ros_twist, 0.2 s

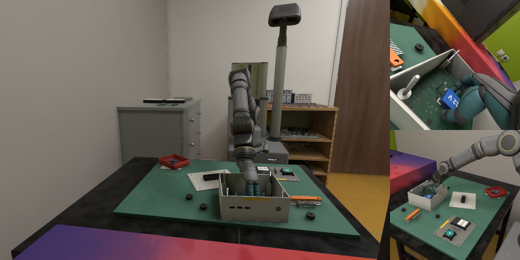R 625 -18 692, 0 0 -100, 99 14 0, 40, tips 13 12 104, 20 65 105, 6 65 105. Base. Camera 1182 -65 1010, -96 -19 -21, -20 98 0

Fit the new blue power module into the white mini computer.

twist: {linear: {x: -0.001, y: -0.002, z: 0.013}, angular: {x: 0.00, y: 0.00, z: 0.00}}
gripper: {position: 0.042}
thumb: {thumb_x: 0.000, thumb_y: 0.000, thumb_z: 0.000}
index: {index_x: 0.000, index_y: 0.000, index_z: 0.000}
middle: {middle_x: 0.000, middle_y: 0.000, middle_z: 0.000}
cmd_vel: {linear: {x: 0.000, y: 0.000}, angular: {z: 0.00}}
